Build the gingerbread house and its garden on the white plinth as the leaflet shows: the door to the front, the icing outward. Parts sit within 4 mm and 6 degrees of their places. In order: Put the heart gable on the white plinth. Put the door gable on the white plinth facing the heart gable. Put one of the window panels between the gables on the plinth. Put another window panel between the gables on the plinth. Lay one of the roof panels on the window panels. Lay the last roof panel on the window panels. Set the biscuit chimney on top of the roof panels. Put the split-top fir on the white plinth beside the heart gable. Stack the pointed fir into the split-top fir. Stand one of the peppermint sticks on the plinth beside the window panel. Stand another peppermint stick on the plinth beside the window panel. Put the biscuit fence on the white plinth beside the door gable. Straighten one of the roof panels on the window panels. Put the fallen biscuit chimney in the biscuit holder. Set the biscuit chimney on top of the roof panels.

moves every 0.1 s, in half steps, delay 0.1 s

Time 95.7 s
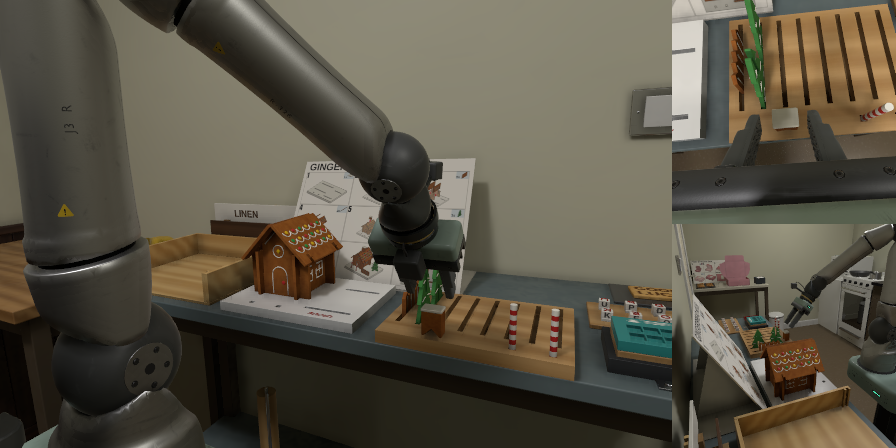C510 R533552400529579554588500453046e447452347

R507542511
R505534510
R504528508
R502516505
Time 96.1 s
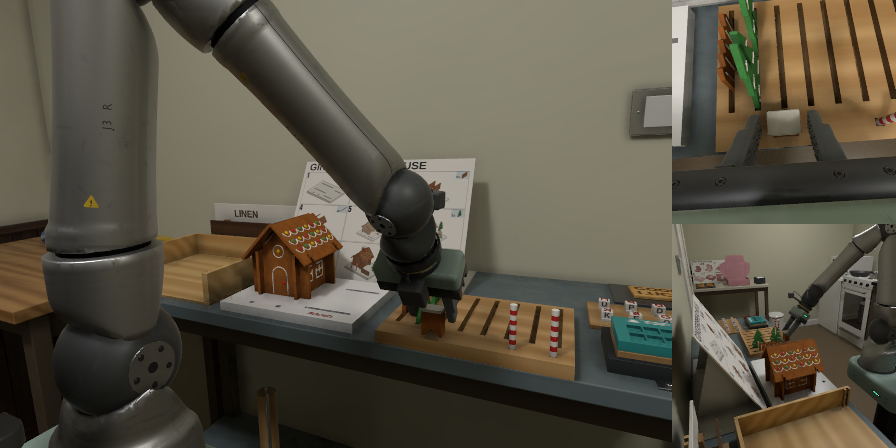C510 R534561403529579554588500453046e454452357

hold
hold
R500500500500500500493
hold
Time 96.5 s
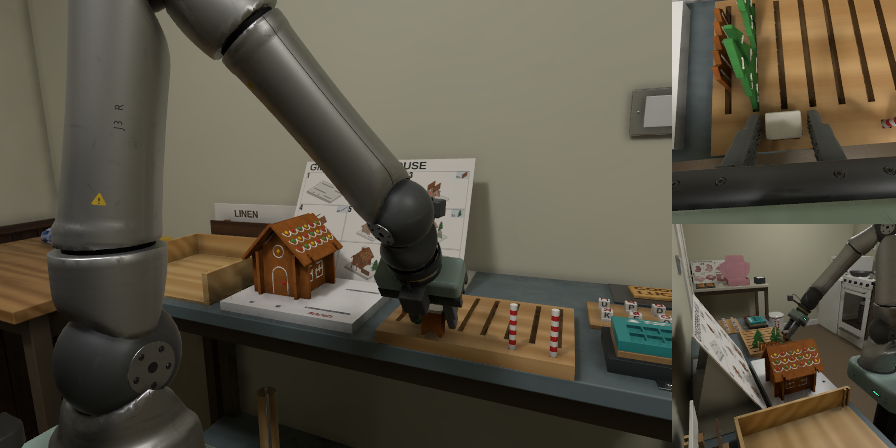C510 R534562403529579554588500453046e454452358

R500500500500500500493
hold
R500498500500500500493
hold
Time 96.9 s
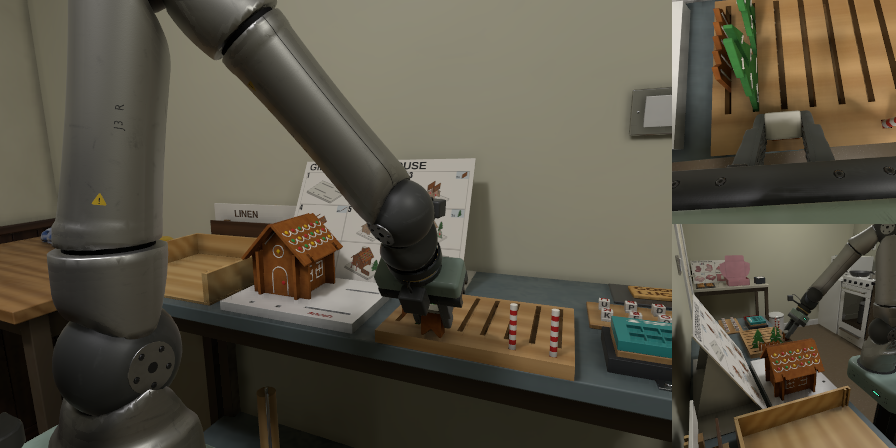C510 R534562403529579554588500453031e454452357

R500500500500500500493
R500500500500500500504
hold
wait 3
R500484500
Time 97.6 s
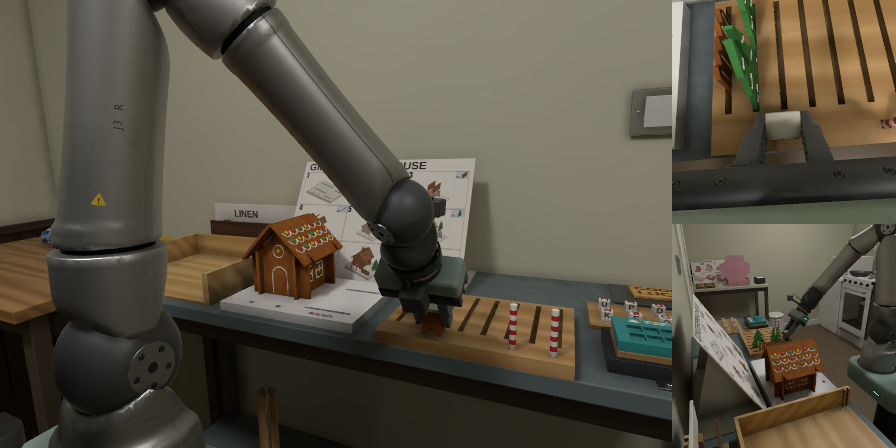C510 R534562403529579554588500453031e454452357

R499466502
R497442509
R495422521
R487414538
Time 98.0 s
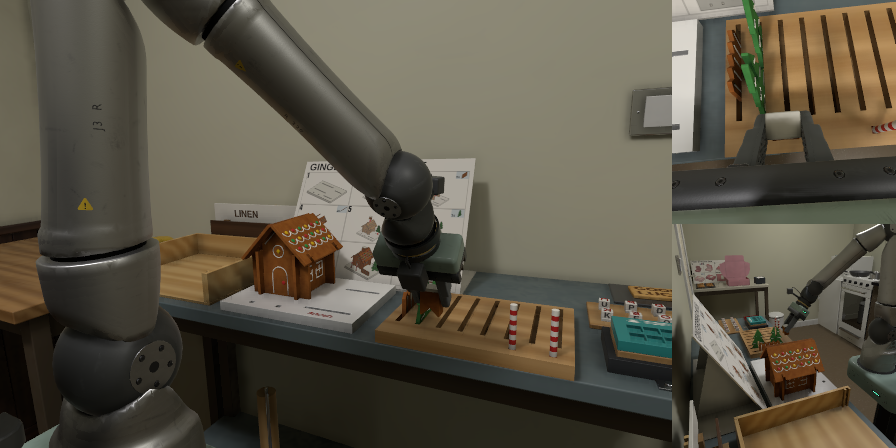C510 R533550406529579554588500453031e447452347

R481418555
R474426567
R467434575500498500500
R461444582
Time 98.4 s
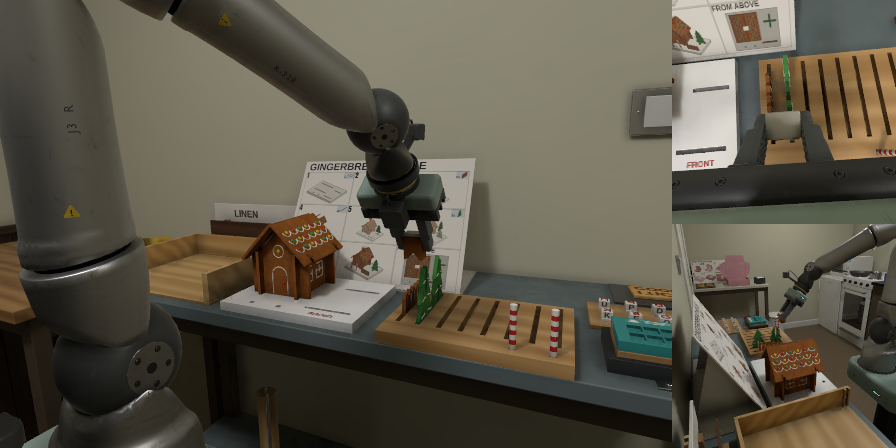C510 R527533420529579554588499453031e441452342

R455450584
R450458582
R443464582
R438468580502498501500
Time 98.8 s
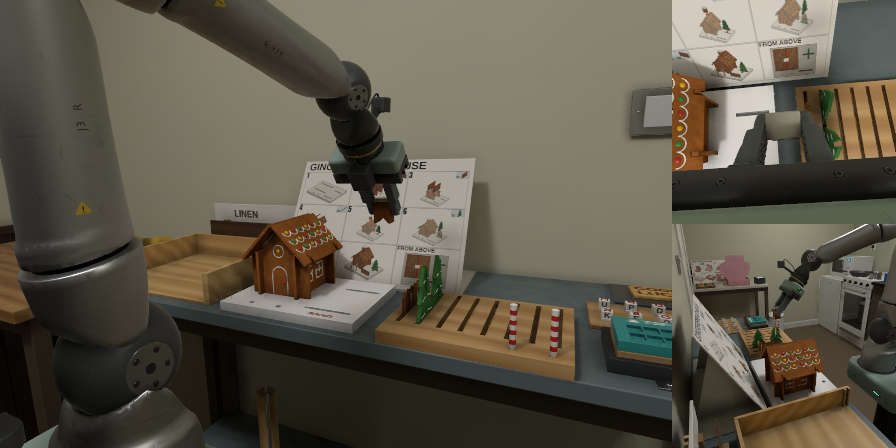C510 R516523438529579554588499453031e439452344

R433472576
R426476571
R420480569
R415486561500498500500
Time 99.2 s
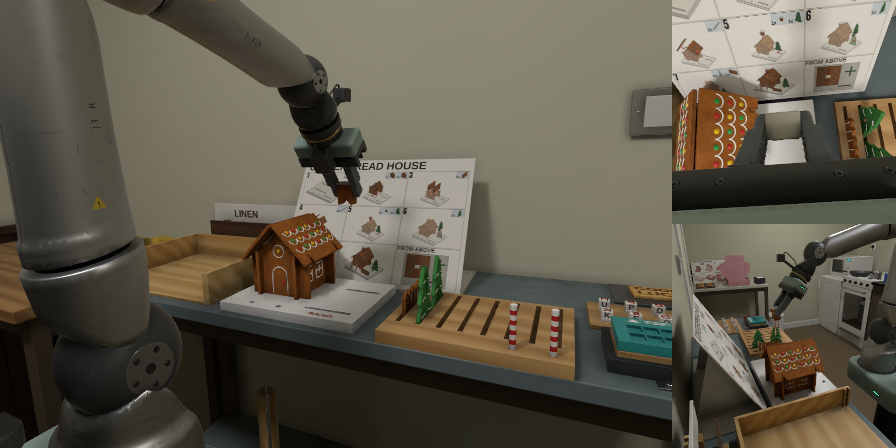C510 R500517455529579555589500454031e438452346

R411494553
R411506543
R417520530
R443528516
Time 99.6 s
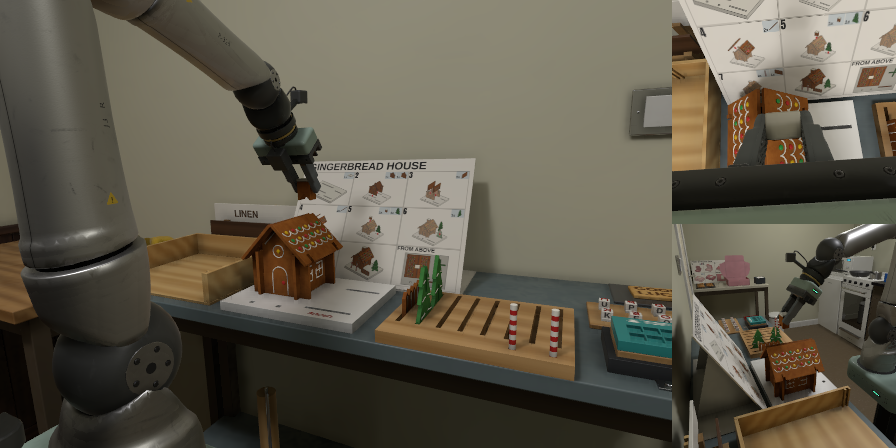C510 R480519464528579555589499454031e437452348

R472528507
R489518500
hold
R500500500
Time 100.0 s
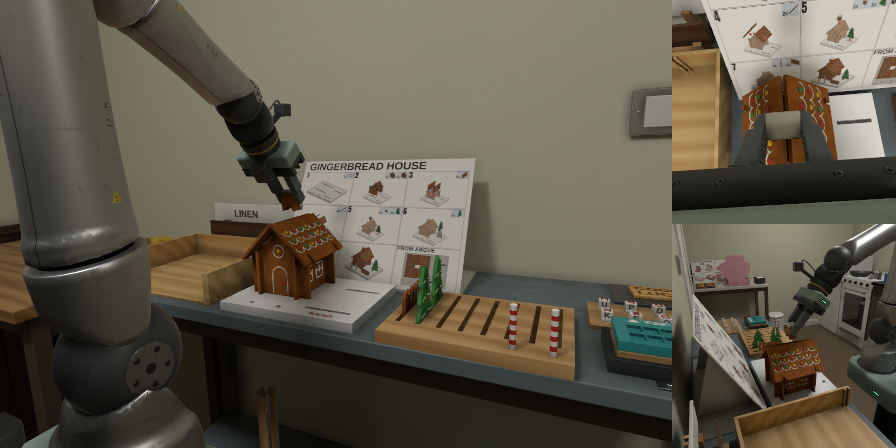C510 R476523465528579555589500455031e437452349

hold
hold
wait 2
R503498499
hold
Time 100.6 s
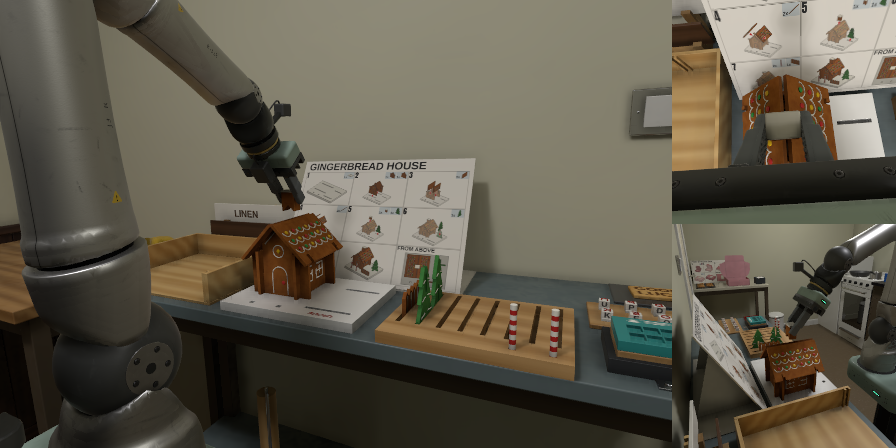C510 R477523465528579555589500455031e437452349

R500500500
hold
hold
R500508500
R499518502
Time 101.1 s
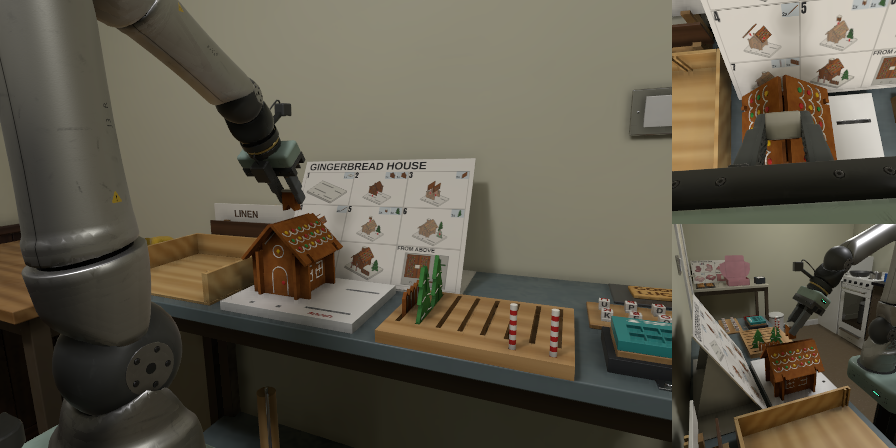C510 R477523465528579555589500455031e437452349

R499522502
R500520500
R500514500
R500512500
